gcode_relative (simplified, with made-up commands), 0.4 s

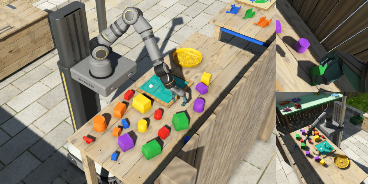R 526 102 112, -1 0 -100, 99 14 -1, 40, tips 13 13 104, 17 66 105, 3 65 105. Base. Camera 1118 -963 1335, -46 56 -69, 78 62 -2

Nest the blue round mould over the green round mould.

G91 G1 X72.0 Y-61.0 Z-9.3 A0.0 B0.0 C0.0 S40.0
